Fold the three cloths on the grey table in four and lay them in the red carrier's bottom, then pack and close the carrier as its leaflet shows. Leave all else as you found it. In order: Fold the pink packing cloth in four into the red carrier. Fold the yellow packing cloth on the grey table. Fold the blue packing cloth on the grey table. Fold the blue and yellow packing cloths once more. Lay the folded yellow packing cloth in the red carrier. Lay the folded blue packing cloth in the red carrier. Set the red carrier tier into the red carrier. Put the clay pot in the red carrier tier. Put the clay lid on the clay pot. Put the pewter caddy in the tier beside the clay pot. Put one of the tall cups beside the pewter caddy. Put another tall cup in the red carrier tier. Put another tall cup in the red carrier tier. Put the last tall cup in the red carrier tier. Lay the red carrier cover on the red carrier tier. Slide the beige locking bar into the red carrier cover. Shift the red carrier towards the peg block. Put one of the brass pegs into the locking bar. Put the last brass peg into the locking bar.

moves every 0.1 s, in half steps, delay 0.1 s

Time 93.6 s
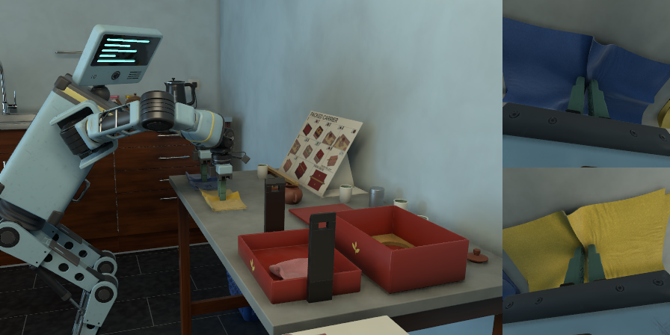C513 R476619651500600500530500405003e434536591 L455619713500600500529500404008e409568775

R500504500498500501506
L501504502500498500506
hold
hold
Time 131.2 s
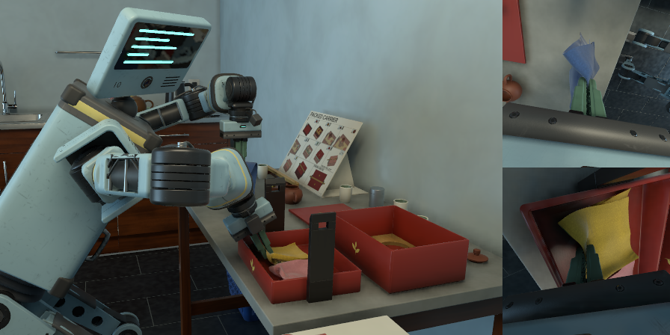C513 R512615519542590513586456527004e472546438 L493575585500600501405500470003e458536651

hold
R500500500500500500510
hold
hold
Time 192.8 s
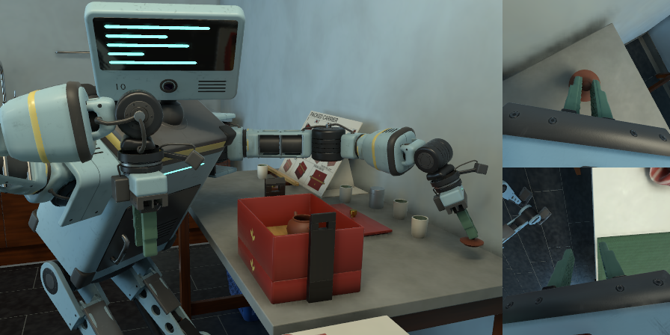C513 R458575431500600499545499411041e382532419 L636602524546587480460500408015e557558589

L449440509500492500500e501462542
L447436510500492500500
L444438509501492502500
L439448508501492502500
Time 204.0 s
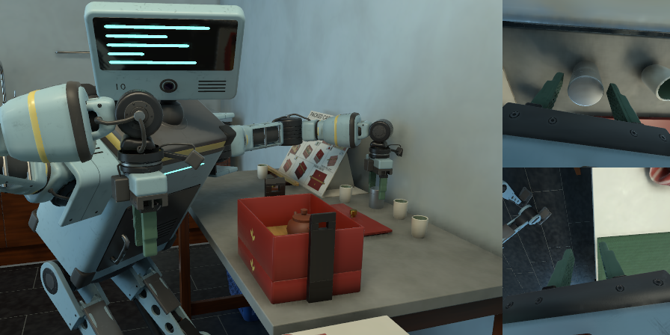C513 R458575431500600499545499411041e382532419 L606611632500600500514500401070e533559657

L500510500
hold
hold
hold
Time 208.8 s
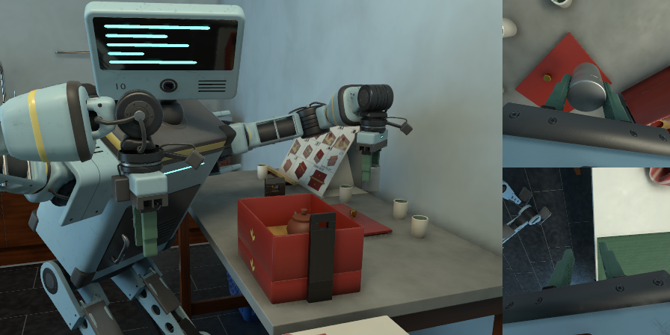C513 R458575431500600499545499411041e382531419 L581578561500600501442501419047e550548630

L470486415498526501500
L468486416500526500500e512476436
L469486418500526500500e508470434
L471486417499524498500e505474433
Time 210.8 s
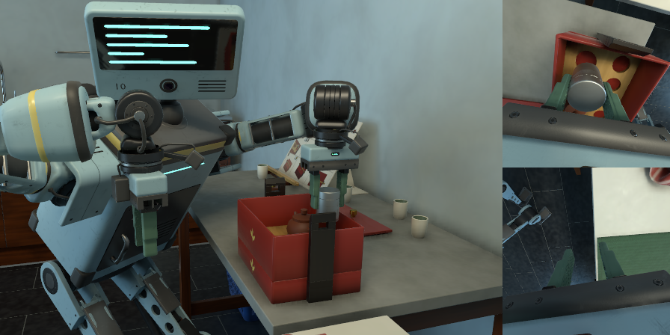C513 R458575431500600499545499411041e382531419 L540576491500600500404500471047e547538566

hold
hold
L500508500e500498500
L500518500e501500502
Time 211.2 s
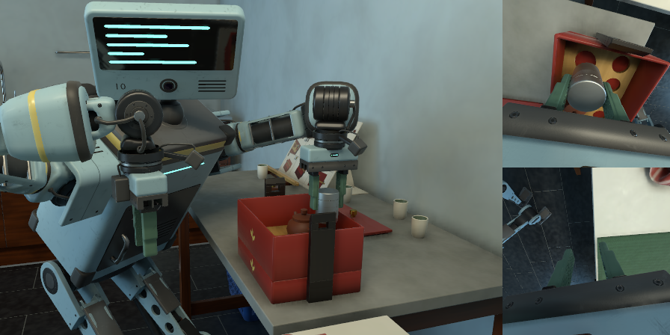C513 R458575431500600499545499411041e382531419 L540576491500600500404500471047e547538566

L500530500
L501538502
L501542502
L500544500
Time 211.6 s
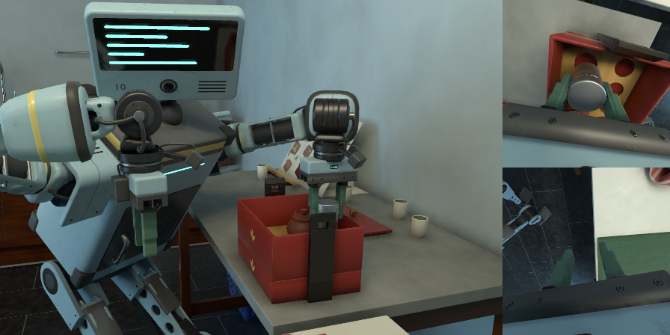C513 R458575431500600499545499411041e382532419 L540583491500600500404500471047e548540567

L500544500
L501542502
L501536502
L502528499
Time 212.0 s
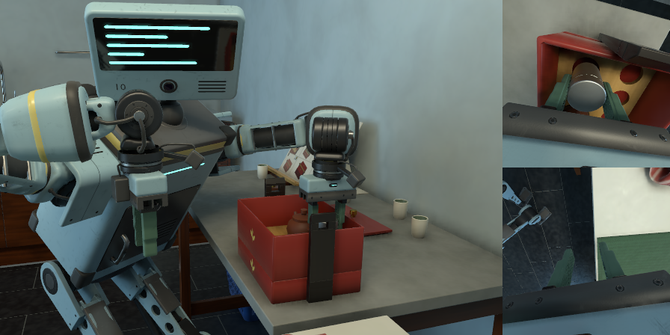C513 R458575431500600499545499411041e382532419 L540593491500600500404500471047e550545568

L500518500
L500510500
L500508500
L500508500
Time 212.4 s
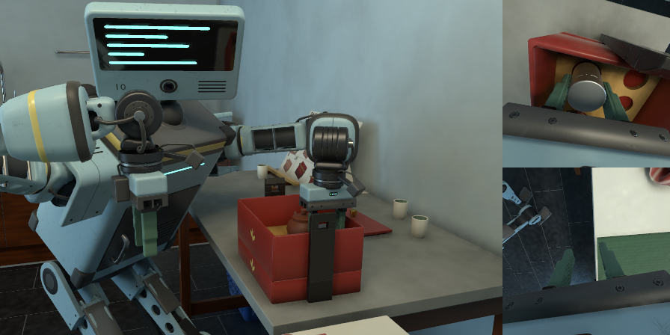C513 R458575431500600499545499411041e382532419 L541596491500600500404500471047e550548568

L500508500
L500506500
L500506500
L500504500
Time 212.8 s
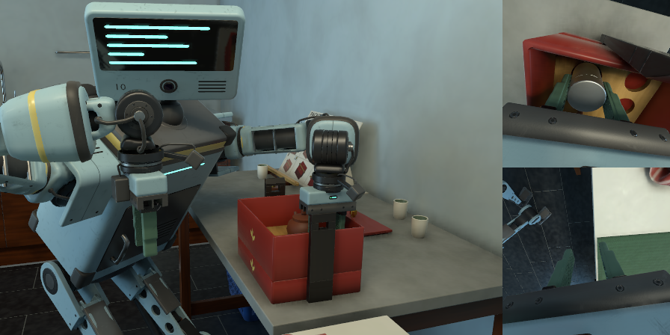C513 R458575431500600499545499411041e382532419 L541598491500600500404500471047e550549568

hold
hold
L500502500
L500504500
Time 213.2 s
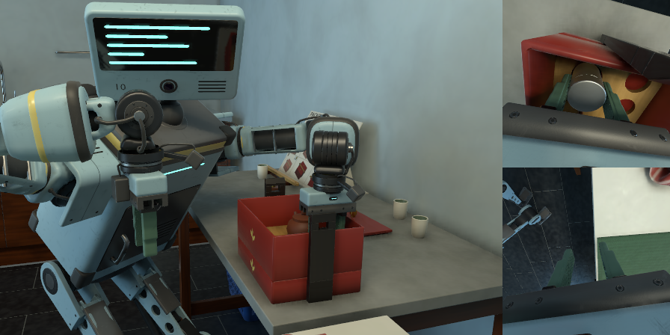C513 R458575431500600499545499411041e382532419 L541599491500600500404500471047e551549568

Le499492498
hold
hold
L500504500500500500511
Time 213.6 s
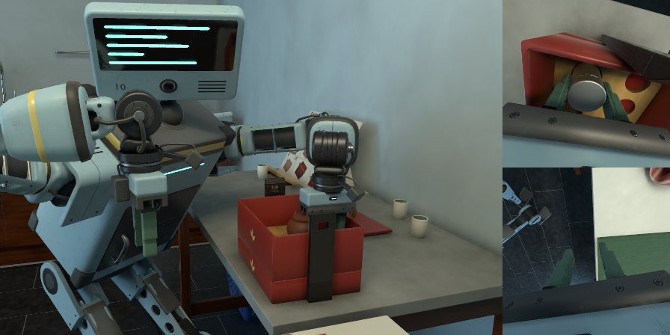C513 R458575431500600499545499411041e382532419 L541599491500600500404500471047e550548568

hold
hold
L500500500
hold
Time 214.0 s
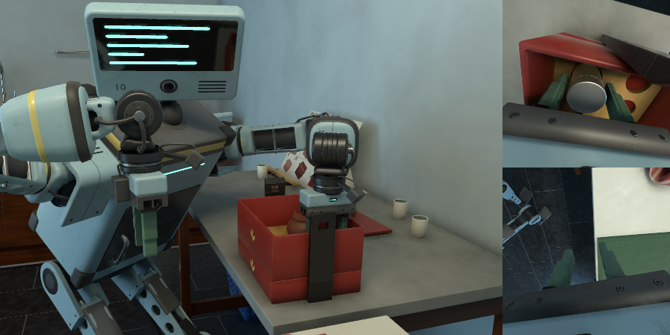C513 R458575431500600499545499411041e382532419 L541599491500600500404500471058e550548568

hold
L500488500
L500474500
L500458500
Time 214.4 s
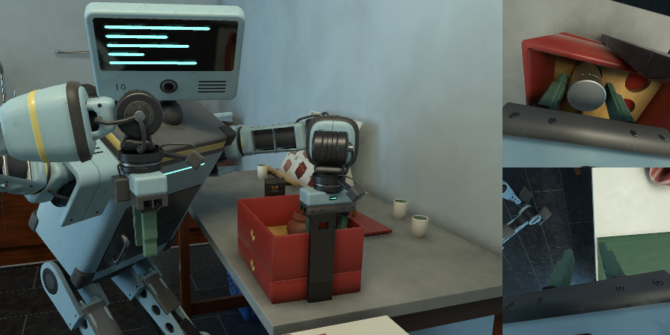C513 R458575431500600499545499411041e382532419 L541598491500600500404500471058e550548568

L498450501
L500444500
L503444501
L509450506500498500500
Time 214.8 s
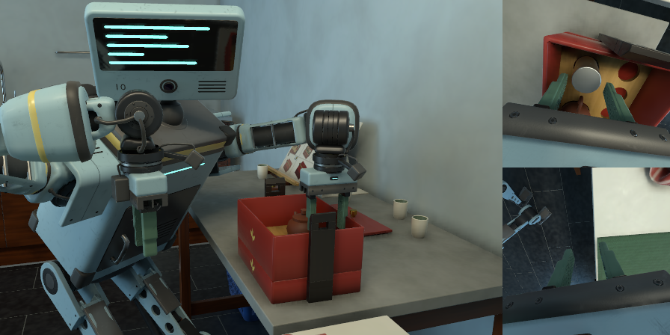C513 R458575431500600499545499411041e382532419 L541586491500600500404500471058e549543568

L519456514500494500503
L535468530500488500500
L553478542500482500504e511486540
L565486551500480500500e514492548
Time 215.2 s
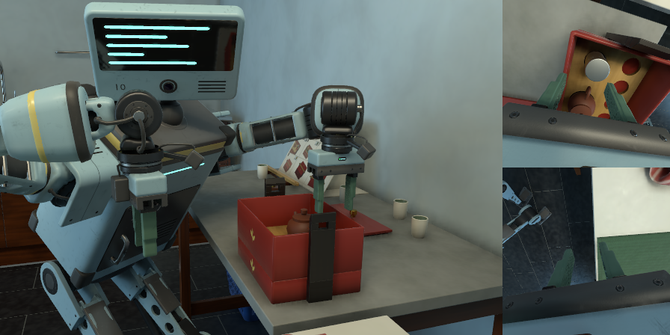C513 R458575431500600499545499411041e382532419 L546578496500600500406500465062e549539570

L573490556500478500500e514498552
L574492557500476500500e513502551
L575492559502476499504e509498548
L572496561502476499500
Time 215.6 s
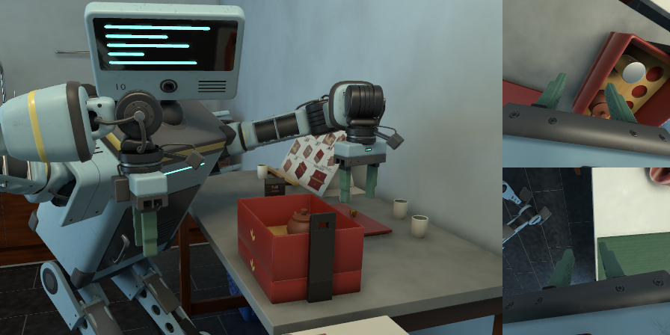C513 R458575431500600499545499411041e382532419 L562576507500600499414500450066e552538581

L569502560500476500500
L567512562500478500500
L567518564500480500500
L563522566500480500500
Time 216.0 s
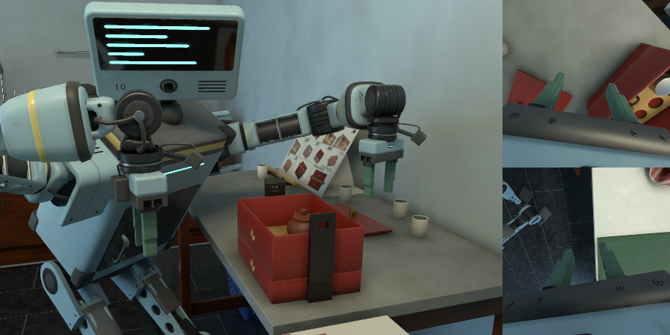C513 R458575431500600499545499411041e382532419 L579577523500600500425500434066e555541594

L561526566500480500500e504512544
L561526566502480499500e501508542
L562524565502478499500e499508539
L562526565500478500500
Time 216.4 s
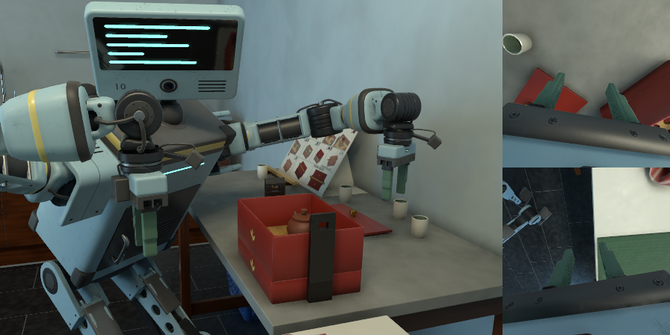C513 R458575431500600499545499411041e382531419 L591582535500600500434500425066e555543601

L563526566500480500500
L562526567500480500500
L561526566500480500500
L562526567500480500500
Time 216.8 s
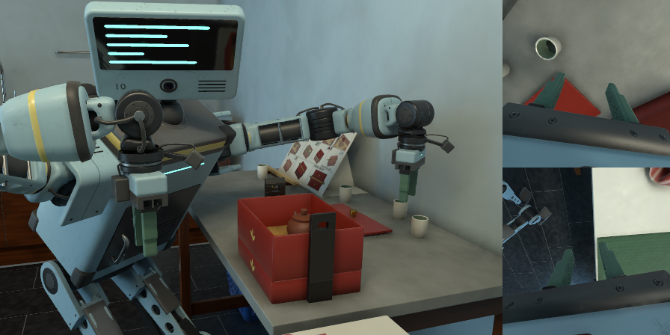C513 R458575431500600499545499411041e382531419 L604588550500600500447500415066e556546607

L560524564502480499500
L549520552502482499500
L535514537499488498500
L519508519e498498501
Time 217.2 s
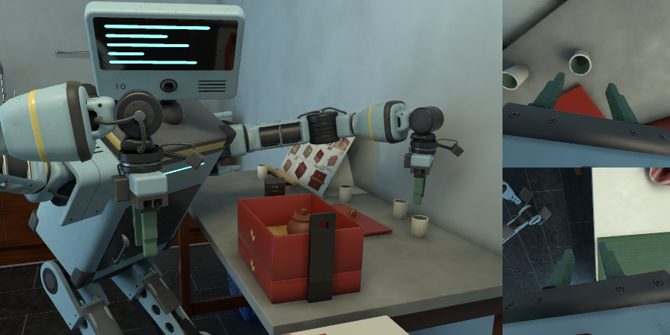C513 R458575431500600499545499411041e382531419 L616593562499600500459500409066e556549609

hold
L500498500502500499500
hold
L500502500
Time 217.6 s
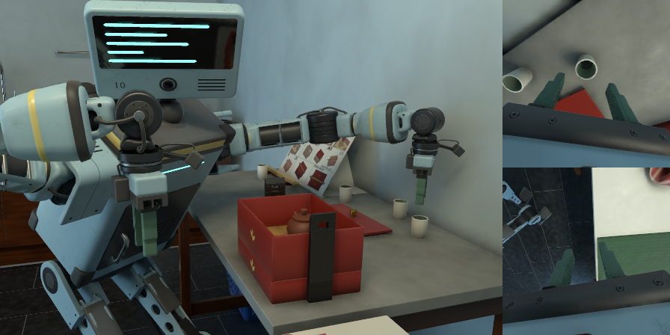C513 R458575431500600499545499411041e382531419 L618593564500600500460500408066e556549609

L500510500
L500522500500500500497
L502534499
L502544499
